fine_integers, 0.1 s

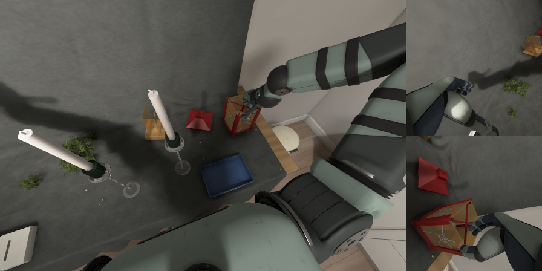R 453 -355 195, -1 -33 -94, 100 1 -2, 30, tips 12 18 105, 20 61 105, 5 61 105, -8 34 56. L 420 552 519, 0 0 -100, -98 19 0, 81, tips 13 10 103, 18 -89 104, 3 -90 105, -11 -90 102. Base. Head -20 59. Camera 118 -23 685, 48 -18 -86, -34 -94 0
45310,-35506,19451,20276,20631,-3584,3018,1248,1797,10454,1997,6099,10538,546,6051,10515,-814,3372,5573,42030,55199,51890,19925,-24245,-27,8060,1260,1032,10331,1774,-8901,10426,336,-8950,10526,-1055,-9013,10209,0,0,0,-3477,10301

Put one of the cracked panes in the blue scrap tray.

45914,-35954,18399,20182,20528,-3680,2971,1270,1837,10461,1994,6096,10540,543,6115,10492,-813,3375,5602,41867,55256,51965,19934,-24244,5,8060,1259,1027,10332,1776,-8897,10428,336,-8946,10526,-1057,-9014,10208,-8,-8,-2,-3474,10299
